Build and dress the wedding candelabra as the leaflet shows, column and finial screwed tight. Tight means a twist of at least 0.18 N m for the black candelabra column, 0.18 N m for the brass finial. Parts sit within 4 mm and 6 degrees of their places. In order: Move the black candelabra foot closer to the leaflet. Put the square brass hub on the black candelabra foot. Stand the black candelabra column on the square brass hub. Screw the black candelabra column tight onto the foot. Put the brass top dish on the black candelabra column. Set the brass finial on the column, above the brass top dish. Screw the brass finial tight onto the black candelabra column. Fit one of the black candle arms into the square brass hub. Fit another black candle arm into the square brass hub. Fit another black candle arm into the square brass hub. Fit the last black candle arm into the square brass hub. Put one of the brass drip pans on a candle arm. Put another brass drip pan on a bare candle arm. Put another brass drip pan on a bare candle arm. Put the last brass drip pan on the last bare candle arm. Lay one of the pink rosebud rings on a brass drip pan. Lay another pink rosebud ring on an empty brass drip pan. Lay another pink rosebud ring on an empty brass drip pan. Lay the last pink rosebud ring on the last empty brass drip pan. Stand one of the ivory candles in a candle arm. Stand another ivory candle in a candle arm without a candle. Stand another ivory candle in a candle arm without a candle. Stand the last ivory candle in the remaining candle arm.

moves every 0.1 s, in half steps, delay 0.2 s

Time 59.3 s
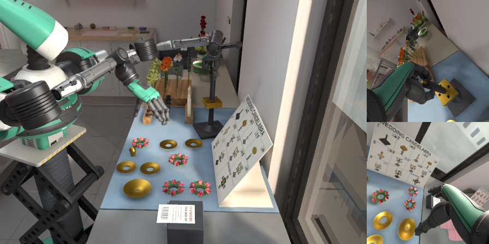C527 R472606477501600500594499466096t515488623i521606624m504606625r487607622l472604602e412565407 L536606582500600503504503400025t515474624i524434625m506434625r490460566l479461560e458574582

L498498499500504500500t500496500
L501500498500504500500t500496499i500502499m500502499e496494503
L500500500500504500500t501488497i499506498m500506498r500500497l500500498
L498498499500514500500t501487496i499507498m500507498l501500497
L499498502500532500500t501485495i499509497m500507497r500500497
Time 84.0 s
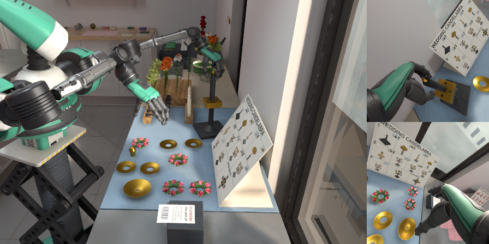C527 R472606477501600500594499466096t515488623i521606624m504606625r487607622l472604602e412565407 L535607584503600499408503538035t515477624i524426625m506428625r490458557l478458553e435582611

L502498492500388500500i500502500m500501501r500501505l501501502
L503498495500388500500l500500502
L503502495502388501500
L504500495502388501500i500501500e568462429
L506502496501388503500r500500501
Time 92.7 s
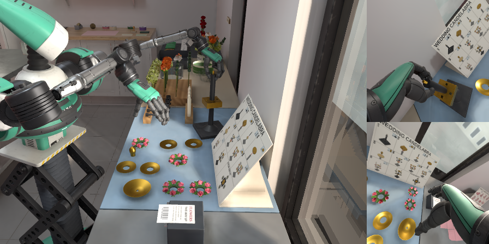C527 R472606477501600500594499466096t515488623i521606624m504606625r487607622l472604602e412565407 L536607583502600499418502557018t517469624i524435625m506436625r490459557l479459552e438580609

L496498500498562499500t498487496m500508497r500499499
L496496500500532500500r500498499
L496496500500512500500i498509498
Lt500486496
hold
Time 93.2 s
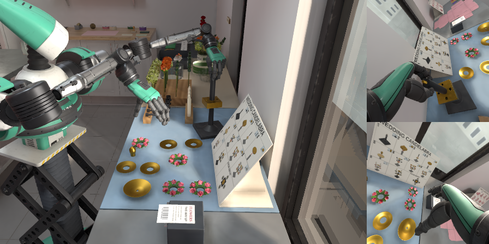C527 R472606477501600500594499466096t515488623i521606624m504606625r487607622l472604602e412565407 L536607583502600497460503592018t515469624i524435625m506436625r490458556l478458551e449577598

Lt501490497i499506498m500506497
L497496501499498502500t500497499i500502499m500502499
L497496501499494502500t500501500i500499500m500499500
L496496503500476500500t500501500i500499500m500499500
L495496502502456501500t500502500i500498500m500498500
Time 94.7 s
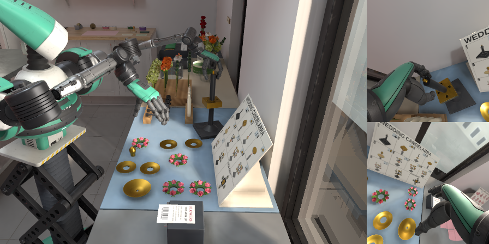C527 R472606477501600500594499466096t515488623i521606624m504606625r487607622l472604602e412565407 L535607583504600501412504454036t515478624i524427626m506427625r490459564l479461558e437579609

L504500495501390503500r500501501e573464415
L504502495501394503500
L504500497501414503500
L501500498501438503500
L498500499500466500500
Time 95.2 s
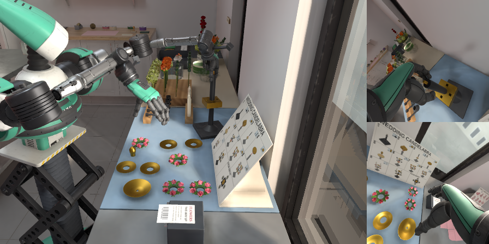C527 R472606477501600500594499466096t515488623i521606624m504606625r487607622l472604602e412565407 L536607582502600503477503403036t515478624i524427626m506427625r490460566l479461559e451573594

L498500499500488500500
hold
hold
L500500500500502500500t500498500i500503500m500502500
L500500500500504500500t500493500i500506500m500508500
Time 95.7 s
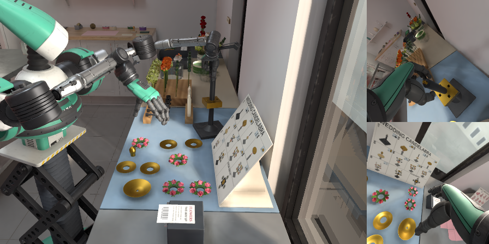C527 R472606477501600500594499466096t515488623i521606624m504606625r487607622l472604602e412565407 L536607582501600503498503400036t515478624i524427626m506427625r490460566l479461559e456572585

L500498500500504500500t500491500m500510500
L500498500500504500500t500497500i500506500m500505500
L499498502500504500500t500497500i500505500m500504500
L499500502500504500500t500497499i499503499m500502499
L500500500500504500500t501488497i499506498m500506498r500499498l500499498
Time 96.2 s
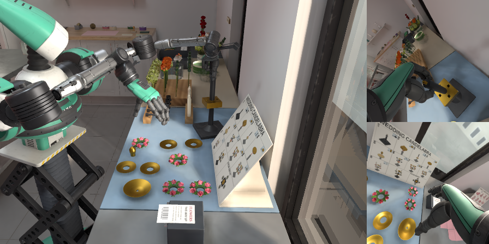C527 R472606477501600500594499466096t515488623i521606624m504606625r487607622l472604602e412565407 L536607582501600503495503400022t515472624i524434626m506435625r490460566l479461559e456572586

L500498500500508500500t502481494i498509497m499509496r500500497l500500497
L500498500500522500500t502479493i499510497m499510496l501500497
L499498502500542500500t502479493i498511497m499510496r500500497l501500498e473498540
L498498504500570500500r500500497l501499498
L499498506501592498500m500510496l500500498
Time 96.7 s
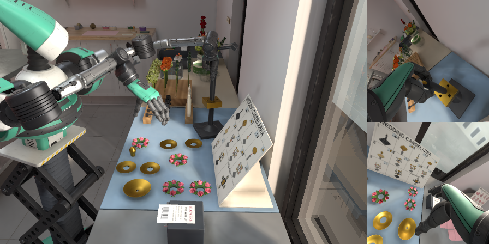C527 R472606477501600500594499466096t515488623i521606624m504606625r487607622l472604602e412565407 L536607582501600503478503402018t515470624i524436625m505437625r490460563l479461556e453573591

L499498506501604498500t502478492r500500497l500500498
L499498506500608500500
L501498507500610500500t501479493m500508497r500499497l500499498
L501498507498608499500t500482494i499509497m500507497l500499498
L502498505498608499500t499483495
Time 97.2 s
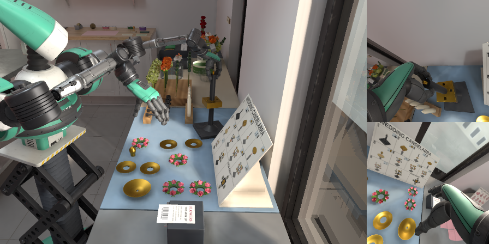C527 R472606477501600500594499466096t515488623i521606624m504606625r487607622l472604602e412565407 L536607583502600502415503448018t516470624i523436625m505438625r490460559l479460554e441578606

L502498505499608497500t499485496i499508498m501506498r500499498l500499499
L500496504499610497500t498485496i499507498m501505498l500499499e499496497
L500496504498610499500t498486496r499499499
L501498503498608499500t498488496r499498499
L499498502498604499500t498490497i499508498
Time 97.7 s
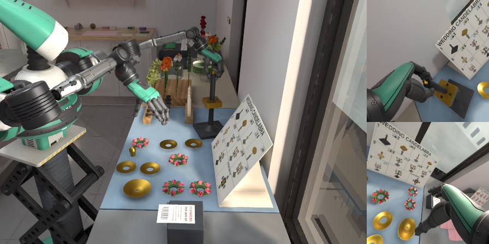C527 R472606477501600500594499466096t515488623i521606624m504606625r487607622l472604602e412565407 L536607583503600499409503541019t516470624i524435626m507437625r490458556l478459551e434582612

L497498501498586499500t497491497i499507498
L497498501498562499500t498490497i499508498
L497498501498534499500
Lt499491497i499507498
Lt499492498i499506498m499506498
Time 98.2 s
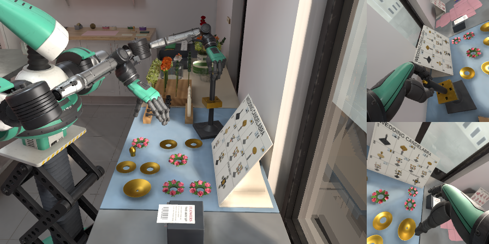C527 R472606477501600500594499466096t515488623i521606624m504606625r487607622l472604602e412565407 L536607583502600497459504591019t515469624i524435626m507436625r490457556l478458551e448578599

Lt500491497m499507497
Lt500492498i499505499m500505498
Lt500497499i500502499m501502499
L497496501500494500500t500501500i500499500m501499500
L496496500500476500500t500502500i500499500m500499500
L495496502500456500500t500502500i500498500m500498500e450504551
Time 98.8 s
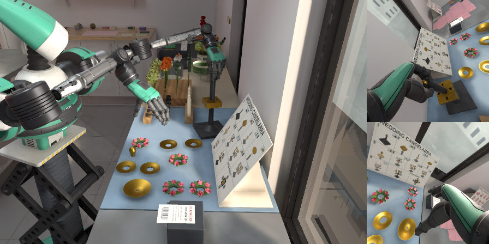C527 R472606477501600500594499466096t515488623i521606624m504606625r487607622l472604602e412565407 L536607583502600497461504592020t514470624i525435625m507435626r490457556l478458551e449578598

L492498503501428503500t500502500i500498500m500498500
L493500501499406502500t500506500i500494500m500494499r500501501l500501501
L494500499500392500500i499494500m500494499r500501502l500501504
L496500498501390498500t501505501i498495500r500502506l500501503
L498498495501390498500i499499500m500499500r500501504l501502506
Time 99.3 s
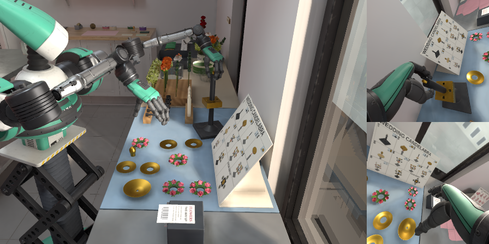C527 R472606477501600500594499466096t515488623i521606624m504606625r487607622l472604602e412565407 L535607584502600498418503556030t514475624i525429626m507429626r490457556l478459552e434581611

L501498494498390499500r500501507l501500503
L503498495498390499500r500501505l500499503
L503500495500390500500i500501500m500501500r500501503l500500502e545468462
L503500495502390501500r500500502
L504498497502390501500
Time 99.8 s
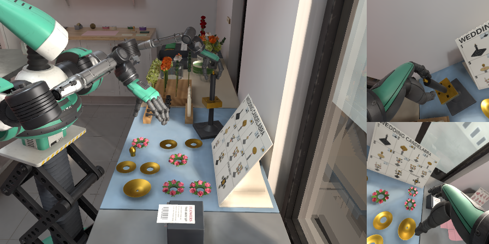C527 R472606477501600500594499466096t515488623i521606624m504606625r487607622l472604602e412565407 L535607583504600500404504473036t515478625i524427626m507427625r490459564l478460557e435581611

L504502497501392503500r500500501l501500501
L504502495501396503500l501500501e569470409
L503502495501414503500
L502500496499438502500
L500500500499468502500
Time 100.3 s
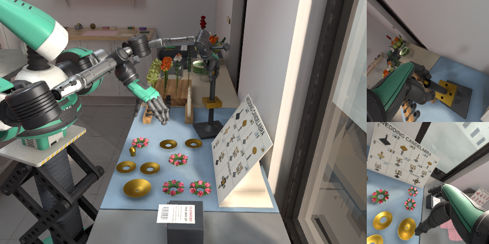C527 R472606477501600500594499466096t515488623i521606624m504606625r487607622l472604602e412565407 L536607583502600503467504406036t515478625i524428626m507427625r490460566l479461559e450573594

hold
hold
L498500499500500500500
hold
hold
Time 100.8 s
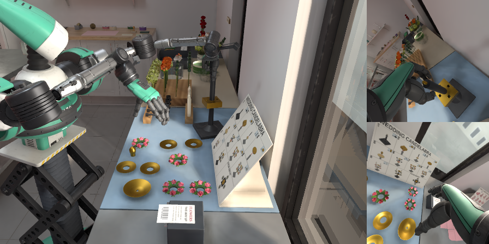C527 R472606477501600500594499466096t515488623i521606624m504606625r487607622l472604602e412565407 L536607582501600503495503400036t515478625i524428626m507427625r490460566l479461560e456572586

L500498500500502500500t500496500i500504500m500503500
L499498502t500494500i500506500m500505500
L499498502500504500500t500494500i500506500
L499500502500504500500t500494500i500506500m500505500
L500500500500504500500m500505500
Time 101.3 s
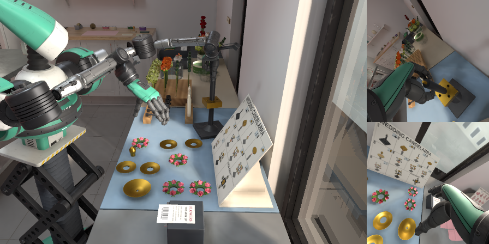C527 R472606477501600500594499466096t515488623i521606624m504606625r487607622l472604602e412565407 L536607582501600504494504400030t515475625i524431626m507430625r490460566l479461560e455572586

L500500500500504500500t500496498i500502499m499502499r500500499
L500500500500504500500t501491497i499504498m499502498r500500497l500500498
L500500500500506500500t501489496i499505498m499503498
L499498502500522500500t501488497i499506499m500504499r500500497l501500497
L498496504500542500500r500500497
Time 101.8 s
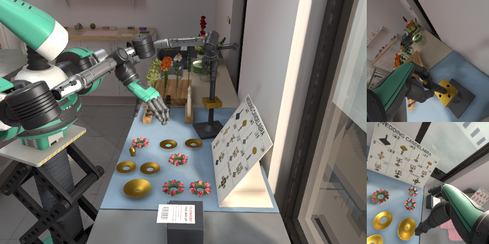C527 R472606477501600500594499466096t515488623i521606624m504606625r487607622l472604602e412565407 L536607582501600503490503401021t515471624i524435625m506435624r490460565l479461559e455572587

L499498506500570500500i499507498l501499498e455508565
L499498506501592498500t501488497r500500497l500500498
L499498506501604498500l500500498
L499498506500606500500r500500497l500500498
L501498507500608500500
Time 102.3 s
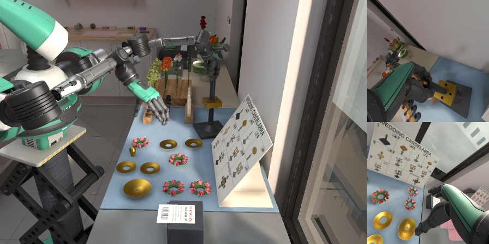C527 R472606476501600500594499466096t515488623i521606624m504606625r487607622l472604602e412565407 L536607582502600503439504421019t516471624i524436625m506437624r490460561l479460555e444576603

L501498507498608499500r500499497l500499498
L499498506498608499500
L500498504499608497500t499487496l500499498
L500498504499608497500
L500496504498608499500t498488496r500498499l500499499e523486480
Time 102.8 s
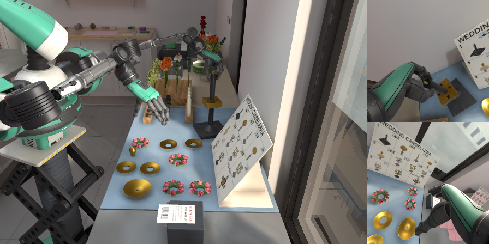C527 R472606477501600500594499466096t515488623i521606624m504606625r487607622l472604602e412565407 L536607583503600500400503504019t517470624i524435625m506436624r490459557l478459552e433582612

L501496503498610499500
L499496502498606499500t497490497i499509498m500504498
L498498499496586498500
L497498496498560499500
L495498497498532499500
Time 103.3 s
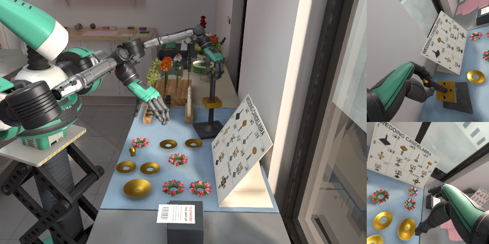C527 R472606477501600500594499466096t515488623i521606624m504606625r487607622l472604602e412565407 L536607584502600498444503582018t517468623i524433626m506436624r490458556l478458551e445578602

hold
L496498498500504500500
Lt496491497
hold
Lt497493498i499507498m501502499
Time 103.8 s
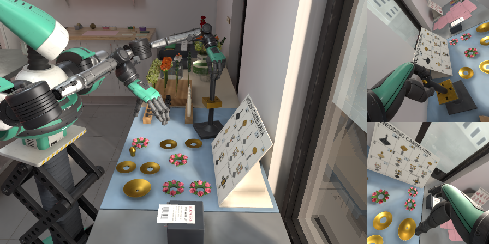C527 R472606477501600500594499466096t515488623i521606624m504606625r487607622l472604602e412565407 L536607584502600496461504592018t517468624i524434626m505436624r490458556l478458551e449577597

L496498500502498501500t499497500i500502500m500501500
L496498500502494501500t501500500i500499500m500499500
L496498500500478500500t501501500i500498500
L496500500500458500500t501502500i500497500m500499500
L495498502500430500500t500502500i500497500m500498500e433510563
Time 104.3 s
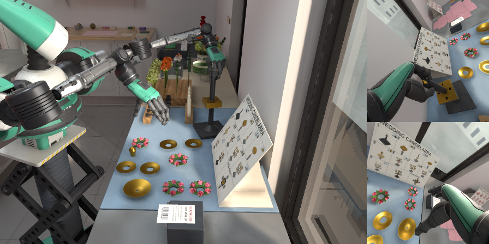C527 R472606477501600500594499466096t515488623i521606624m504606625r487607622l472604602e412565407 L536607583502600497459503591021t516470624i524434626m505434625r490458556l478458551e447578600

L493498501500406500500t500506500i500494500m500495500r500501501l500501501
L494500499500394500500t499506500i500496500m500494500r500503503l500500503
L495498497498392499500t499506500m501494500r500502506l500501504
L498498495499392497500t499503500l501503504
L501498494501392498500t499502500m501500500r500500503l501502505
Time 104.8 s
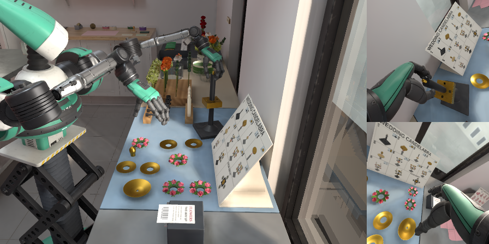C527 R472606477501600500594499466096t515488623i521606624m504606625r487607622l472604602e412565407 L535607583502600499413502549032t517475624i524428626m505429625r490459557l478459552e435581611

L502500496500392500500r500500502
L502500496500392500500m500502500r500500502
L503500495500392500500r500500502l500500502e552464452
L504498495500394500500r500500502
L504498497502394501500r500500502
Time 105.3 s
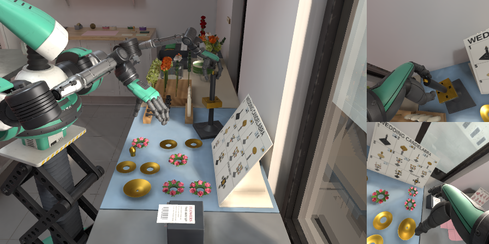C527 R472606477501600500594499466096t515488623i521606624m504606625r487607622l472604602e412565407 L535607582503600501414504449036t516478624i524427626m507427625r490460563l479461558e439578607

L504502497501396503500
L504502497501416503500e554476422
L502502496499440502500
L498500499499468502500
L498500499
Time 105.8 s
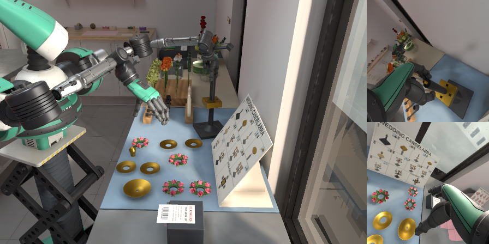C527 R472606477501600500594499466096t515488623i521606624m504606625r487607622l472604602e412565407 L536607582502600504481504402036t516478624i524427626m506427625r490460566l478461560e453571589

hold
hold
Lt499498500i499504499m500502500
L500500500500502500500t499496500i499507499m500508500
L499500502500504500500i500506500m500504501
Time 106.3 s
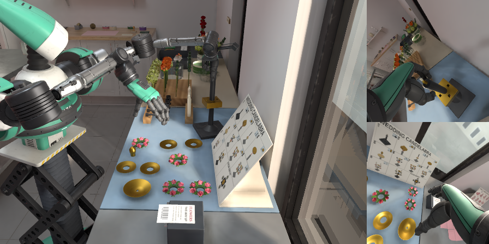C527 R472606477501600500594499466096t515488623i521606624m504606625r487607622l472604602e412565407 L536607582501600503490503401035t515478624i524428626m506428625r490460566l478461560e455571587

L499498502500506500500t500497500i500504500m500504500
Lt500497500i500504500m500504500
L500498500500504500500t500497500
L500500500500504500500t500497500i500501500
L500500500500508500500t501500500m500501500
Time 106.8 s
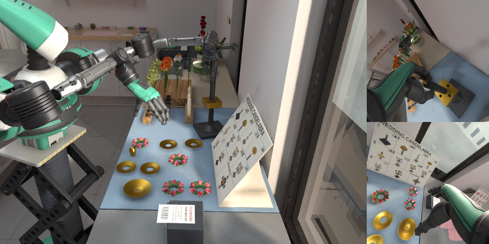C527 R472606477501600500594499466096t515488623i521606624m504606625r487607622l472604602e412565407 L536607582501600503486503401023t515473624i524435625m506435625r490460566l478461560e454571588

L498498499500524500500t501496499i500503499m500502499r500500499l501500499
L499498502500546500500t501491497i499506498m500505498r500500497l501500497
L500500504501578498500t501488497i499507498m500506498
L499500506501604498500r500500497
L499498506500616500500r500500497l501500497
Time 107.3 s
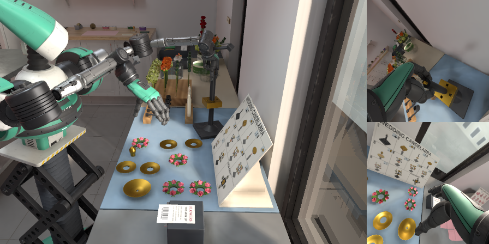C527 R472606477501600500594499466096t515488623i521606624m504606625r487607622l472604602e412565407 L536607583501600503455504411019t516471624i523436625m506438625r490460563l479461557e448574597

L500498504500620500500t497488497i499506499
L500498504498618499500t494489497m500502499r500500497
L500498504498616499500t493489497r500500497l500500498
L501498503498614499500e479506512
L500500500498612499500t497490497i499509497r499499498l500499498
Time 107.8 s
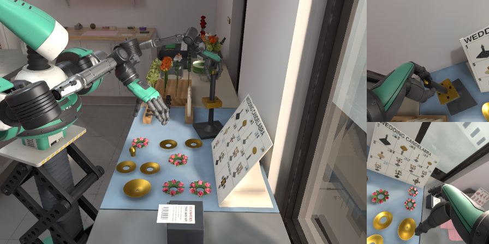C527 R472606477501600500594499466096t515488623i521606624m504606625r487607622l472604602e412565407 L536607583503600501401503484018t518470624i523435626m506439624r491460560l480461555e436581611

L499500497498612499500t499492498
L497500496498612499500t500494499m500501500
L496498494498600499500t501496499r500499499l500499499
L495498493498580499500t501496499i500510498
L492498494500552500500i500509498m500498501r500499499
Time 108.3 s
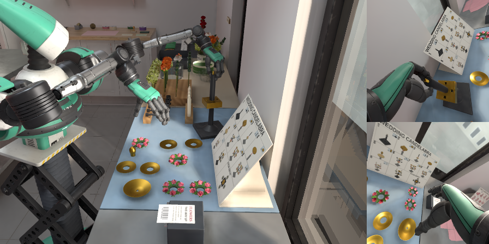C527 R472606477501600500594499466096t515488623i521606624m504606625r487607622l472604602e412565407 L537607584503600498431504573015t513467623i523432626m506441624r490460558l479460552e438580608

L491498496499524502500i500510498r500499499l500499499
Lt500493499m500500501r500498499
Lt500494499i499509498
Lt500495499
Lt500497499i499504499m500501499
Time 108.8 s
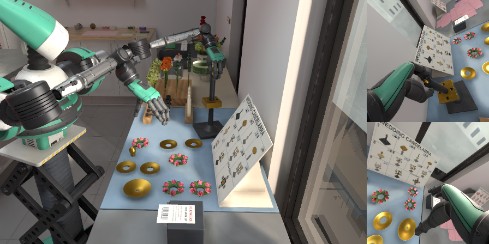C527 R472606477501600500594499466096t515488623i521606624m504606625r487607622l472604602e412565407 L537607584503600497456504590018t514469624i524434626m506439625r490458556l478458551e448578599

L494500499501498503500t500500499i500499500m500500499r500501500
L493500501501488503500t500501500m500498500e484496514
L493500501501470503500t500501500i500498500m500498500
L495500502499442502500t500502500i500498500m500497500
L494500504501414503500t500503500i500497500m500497500
L495500502500396500500t501507500i500495499m500491500r500502502l500501503
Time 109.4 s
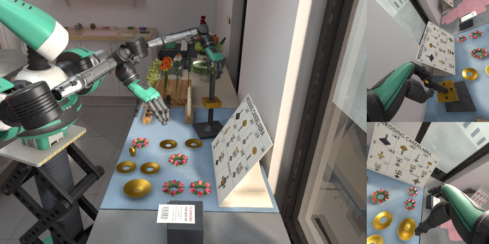C527 R472606477501600500594499466096t515488623i521606624m504606625r487607622l472604602e412565407 L536607584502600497444503583021t514471624i524432626m506437625r490458556l478458551e445578602

L496498498500392500500m501491500r500501506
L497498496500392500500m501494500r500501505l501502506
L499500497500390500500i499500500l500501503
L500500496500390500500i500501500r499499504l500500503e520482483
L500500496500390500500i500501500l500500502
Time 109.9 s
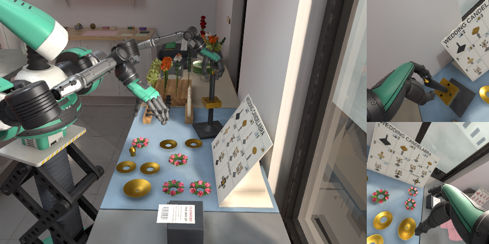C527 R472606477501600500594499466096t515488623i521606624m504606625r487607622l472604602e412565407 L535607584503600500400503507035t515478624i524427625m506427625r491460561l479460555e433582613

L502498496500390500500t500501501
L502502496502390501500r500500502
L502502496501402503500l500500501e562466432
L502500496501426503500
L501498498501454503500r500501501
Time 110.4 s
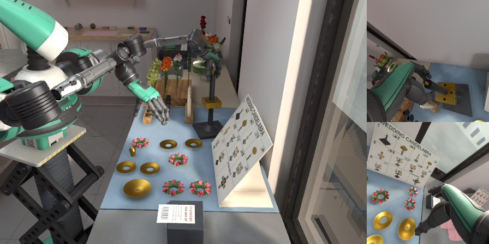C527 R472606477501600500594499466096t515488623i521606624m504606625r487607622l472604602e412565407 L535607583504600502438504422036t515479625i524428625m507427625r490459565l478460558e442576604

L498500499501478503500l501501501
hold
hold
hold
L498500495t500493500i500505500m500505500
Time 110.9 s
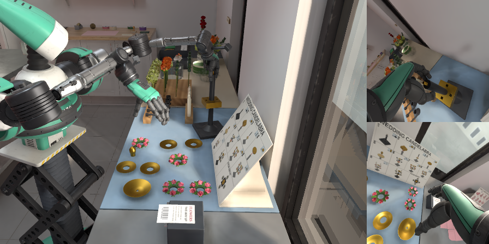C527 R472606477501600500594499466096t515488623i521606624m504606625r487607622l472604602e412565407 L535607583502600503463504407036t515479625i524428625m507427625r490460566l479461560e449573595

L496500494t500488500i500511500m500511500
Lt500488500i500511500m500512500
Lt500496499i499501500m500502500
Lt502486495i498505498m499504497r500500498l500500498
Lt503473489i498512495m499510494r500500497
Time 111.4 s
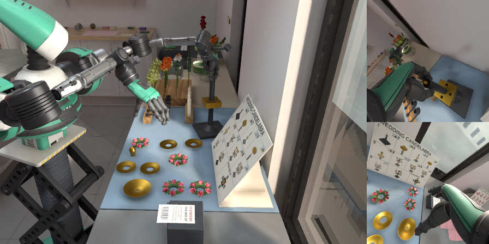C527 R472606477501600500594499466096t515488623i521606624m504606625r487607622l472604602e412565407 L535607582501600503463504407021t515471625i524435626m507436626r490460566l479461560e449573595

Lt504467485i498517494m499514493l501500497
L500498500r500500497l501499497
Lt504468486i497517494m500514494r500500497
Ll501500498
Lr500500497l500500498
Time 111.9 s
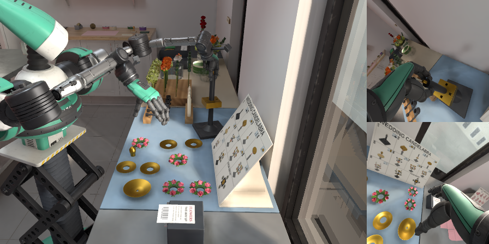C527 R472606477501600500594499466096t515488623i521606624m504606625r487607622l472604602e412565407 L535607582501600503462504407017t515468624i524435625m506436624r490460562l479460556e450573595

L500498500500502500500l500500498
L500498500500510500500
L500498500501520498500r500499497l500499498
L499500502501528498500
L500500500500532500500
L502500501500534500500
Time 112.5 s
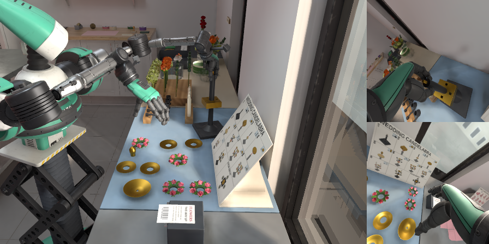C527 R472606477501600500594499466096t515488623i521606624m504606625r487607622l472604602e412565407 L535607582502600504454504411017t516468624i524435625m506437624r490460558l479460552e447574599

L503500499500534500500t500468486i498518494r500499499l500499499
L503500499500534500500
L503500499500532500500t496468485m500511495
L504500497500526500500r499498499e484500514
L504500497500520500500
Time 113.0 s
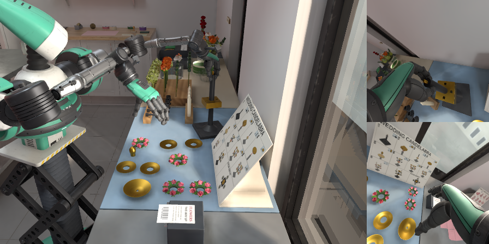C527 R472606477501600500594499466096t515488623i521606624m504606625r487607622l472604602e412565407 L534607583502600503433504426017t521468624i524434625m506439624r490459556l478459551e443576603

Lt492468486m500509496
Lt490469485i498519493
hold
hold
Lt496484494i499510497m500504498
Lt501500500i499500500m501500500
